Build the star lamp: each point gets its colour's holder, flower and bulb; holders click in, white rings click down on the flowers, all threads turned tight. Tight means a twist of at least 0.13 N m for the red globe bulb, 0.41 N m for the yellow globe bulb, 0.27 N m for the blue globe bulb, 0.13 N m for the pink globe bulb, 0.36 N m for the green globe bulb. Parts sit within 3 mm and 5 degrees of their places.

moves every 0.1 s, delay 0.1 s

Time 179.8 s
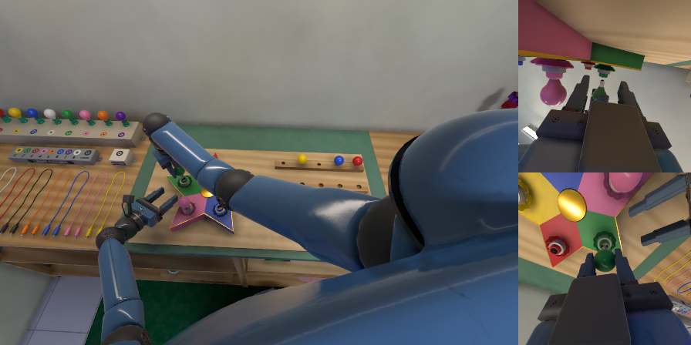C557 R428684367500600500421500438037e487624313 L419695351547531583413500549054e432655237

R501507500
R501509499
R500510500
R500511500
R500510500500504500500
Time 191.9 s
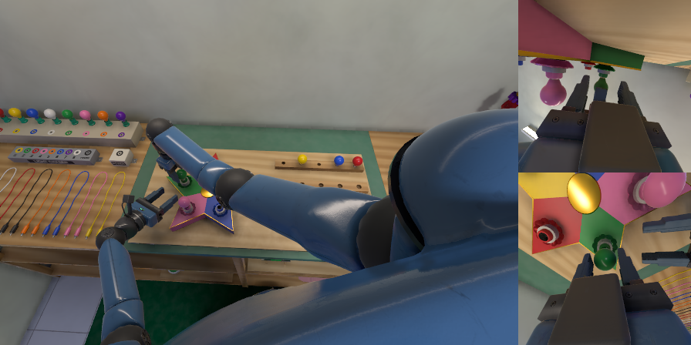C557 R428690367500600500459500409047e487624314 L419695351547531583413500549054e432655237

R500501500500450500500
R500501500500448500500
R500501500500448500500
R500501500500448500500
R500501500500448500500
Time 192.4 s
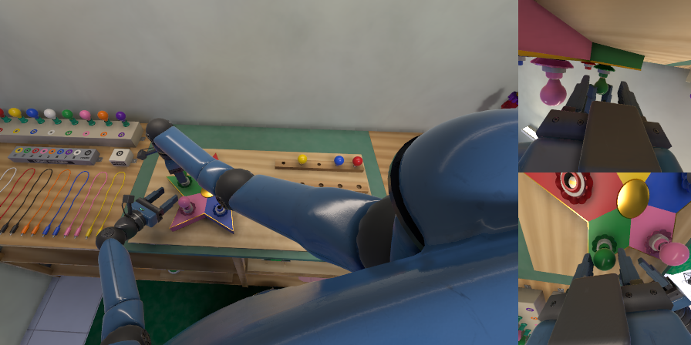C557 R428690367500600500554500416047e487624314 L419695351547531583413500549054e432655237

R500501500500449500500
R500501500500449500500
R500501500500448500500
R500500500500448500500
R500500500500448500500
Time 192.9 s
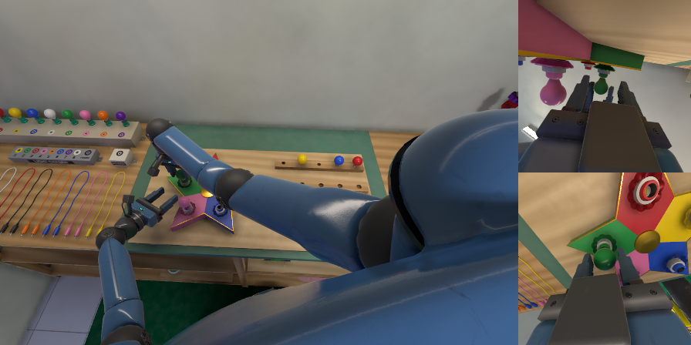C557 R428690367500600500600500499047e487624314 L419695351547531583413500549054e432655237

R500501500500448500500
R501502500500448500500
R500501500500449500500
R500501500500449500500
R500501500500448500500
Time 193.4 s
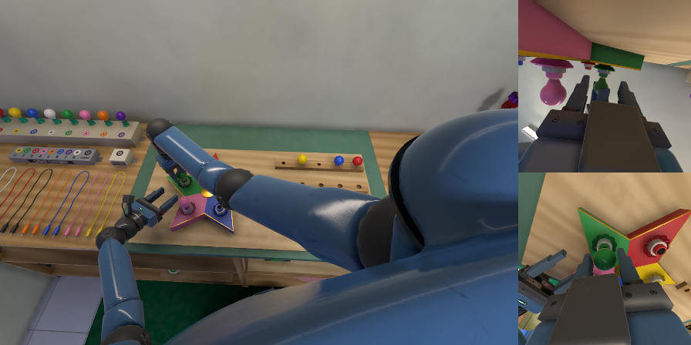C557 R428690367500600500556500583047e487624314 L419695351547531583413500549054e432655237

R500501500500448500500
R500501500500448500500
R500501500500448500500 L502501502
R500500500500448500500 L509502514
R500500500500448500500 L516502527
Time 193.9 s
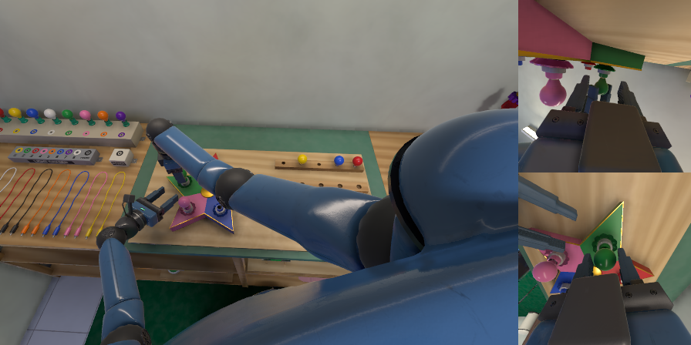C557 R428690367500600500460500592047e487623314 L421695354547531583413500549054e432655239

R500501500500449500500 L519503532
R500502500500449500500 L517503531
R500501500500448500500 L513503524
R500500500500451501500 L509504515
R500500499500470501500 L504503506
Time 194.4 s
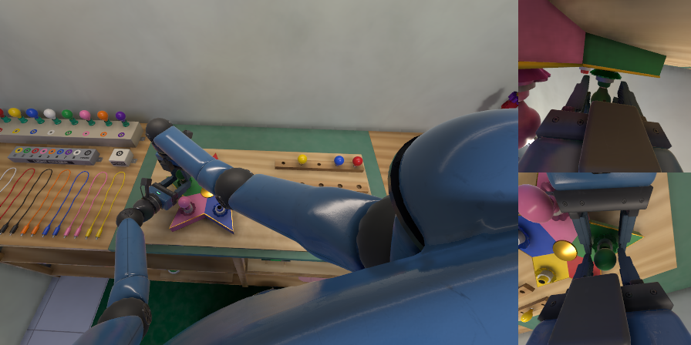C557 R428690367500600500402500519047e487624314 L429696368547531583413500549054e431650250

R500501499
L500500500
hold
R500501500500500500481 L500501500500500500469
hold
hold
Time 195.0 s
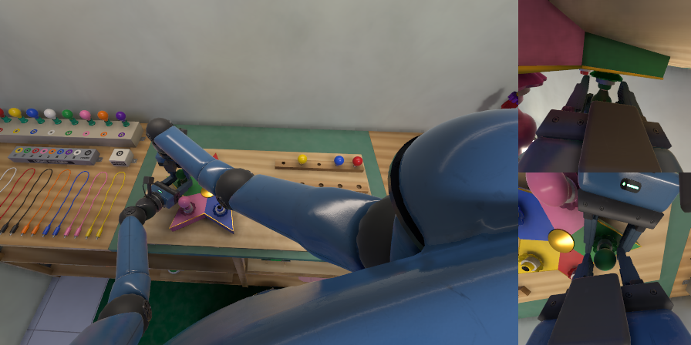C557 R428690367500600500401500510046e488624314 L429696368547531583413500549054e431650251

L500501500
hold
hold
hold
hold
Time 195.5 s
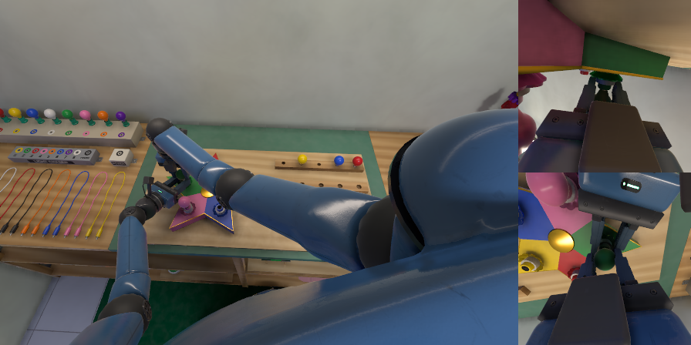C557 R428690367500600500401500510037e488624314 L429696368547531583413500549032e431650251

R500502500 L500502500
R501507500 L500508500
R501511500500501500500 L500515499
R501514500500505500500 L500519499
R501516500499511499500 L500521500
R501517500499521499500 L500521500
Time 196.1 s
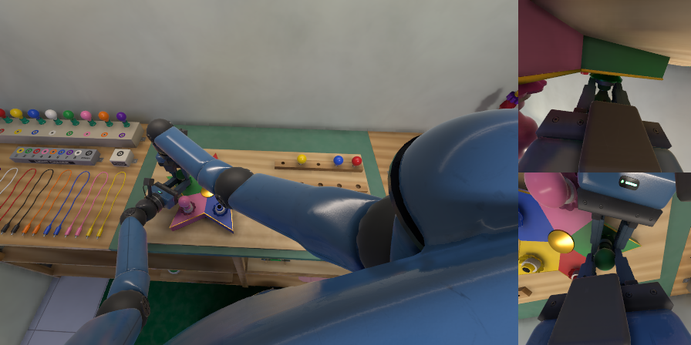C557 R427690369499600501401499516037e486623316 L428697370547528584413499549032e428649256

R501517500499529499500
R501517500499533500500
R501517500498535500500
R501517500498536499500
R501517500498534499500
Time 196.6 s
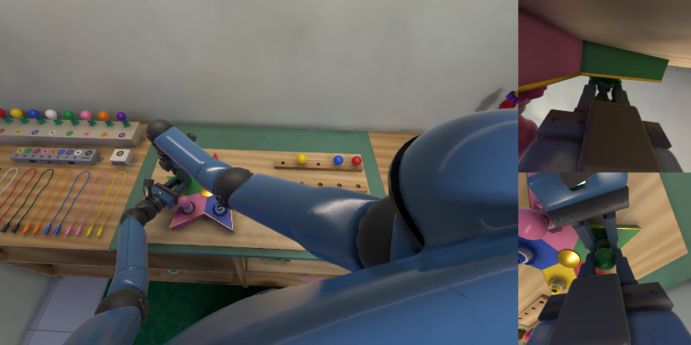C557 R427690369499600501424498565037e486623316 L428698370547528584413499550031e428649256

R502517500498522499500
hold
R502516500
hold
R502515500498502499540 L501516500496499501523
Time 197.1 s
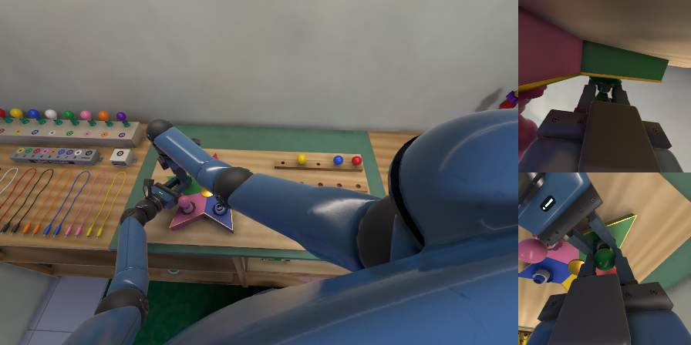C557 R427690369499600502442498581037e486623316 L428698370547528584413499550031e428649256

R501509500498502499540 L501510501
R501503500498502499540 L501503501
R501502500499502499540 L500502501
R501501500499501499540 L501504500
R501499499500500500530
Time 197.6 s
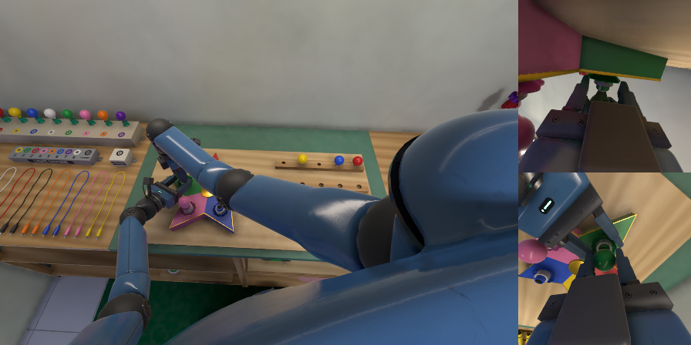C557 R429690367500600500443500582055e488624313 L429697368546530583413500549054e431650251

R501499499500500500500
hold
R501500501 L501502498
R508497503 L497501490
R518493506 L492501482
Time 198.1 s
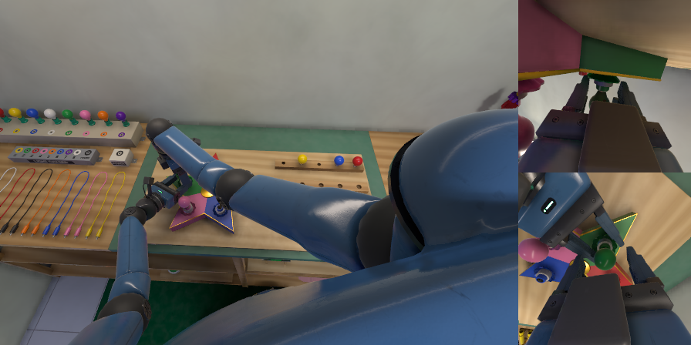C557 R429689367500600500443500582078e489625313 L429697368546531583413500549054e431651250

R529493510500499500500 L488500476
R537495513 L485499472
R547498516500499500500 L484500471
R555500518500498500500 L484500472
R559502518500498500500 L486496479502499501500
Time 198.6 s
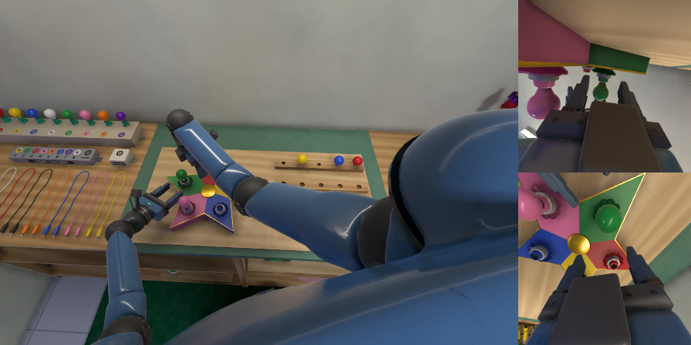C557 R449686374500600500442500581078e503636313 L421696354546531583413500549054e432655238

R559502517 L487491486504497502500
R559502516500498499500 L483486486505496503500
R559501515 L478482482506494504500
R560501513500498500500 L471477477507492505500
R559501512500498500500 L467474473507490505500
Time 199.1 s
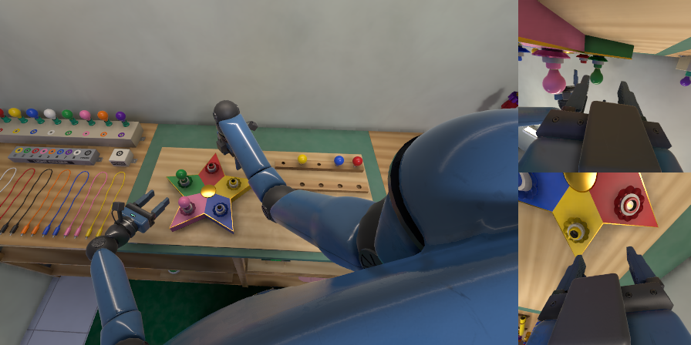C557 R482686383500600500439500579078e519643312 L410688343538526589409491541054e436658227

R560502511500498499500 L464473471507489505500
R560502511500498499500 L463473469506489505500
R560501510 L462474468506488505500
R561501509500498500500 L460474467506487506500
R561502507 L459474465505487506500
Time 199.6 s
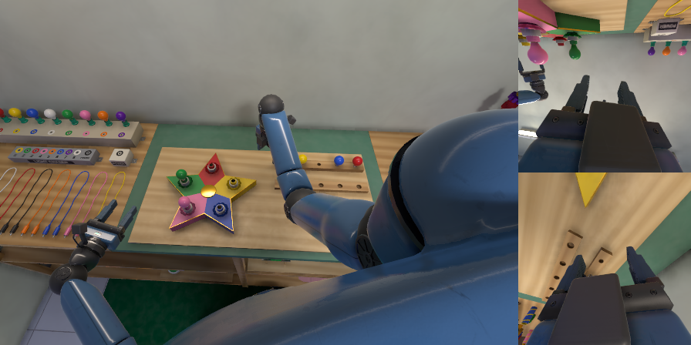C557 R516686389499600500436500577078e533646313 L390673326515518597404477519054e442660217

R560501506500498499500 L459475464504487505500
R561501505500498499500 L463478467504488505500
R561501505500498499500 L469483473503490504500
R561501504 L477487480502492503500
R560501502500498500500 L485492487501495502500
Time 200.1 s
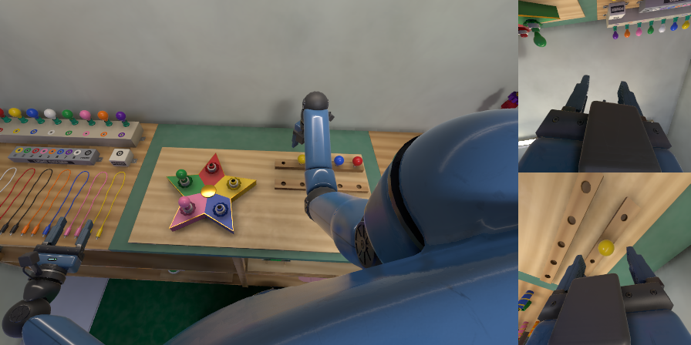C557 R550686392500600500433500574078e546645315 L370660309492512599405468496054e445660214

R560502501 L493497494501497501500
R561503500501499499500 L498500498
R561505499501498499500
R559507498
R551509497500499500500
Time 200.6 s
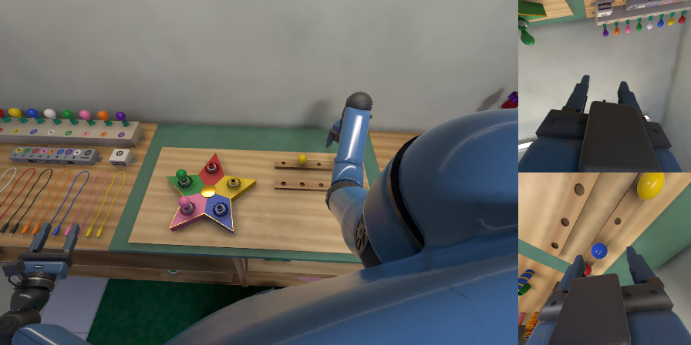C557 R584687392499600500431500572078e560641317 L367659306488510599406467493054e446660214

R541511497500499499500
R528512498500499499500
R515512499
R506508500
hold
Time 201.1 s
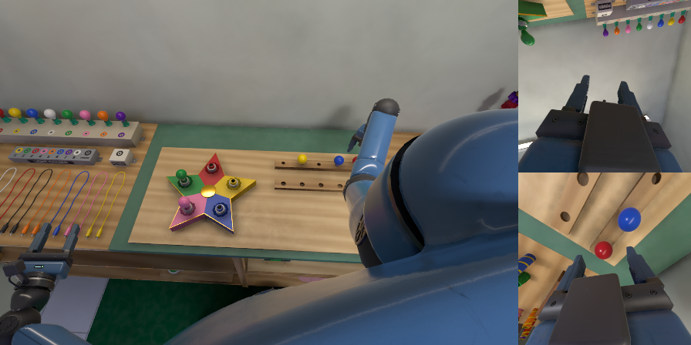C557 R601693391500600500430500571078e567638319 L367659306488510599406467492054e446660214

hold
hold
R500501500500499500500
hold
R500509500500500500460
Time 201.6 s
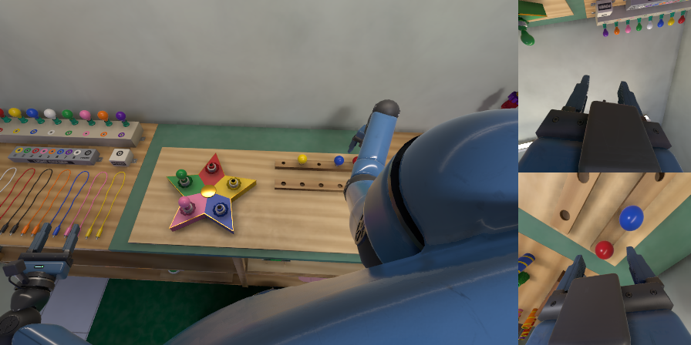C557 R601693391500600500429500570078e567638319 L367659306488510599406467492054e446660214

R500523499500500500460
R500527499500500500460
R500520500500500500460
R500510500500500500468
hold
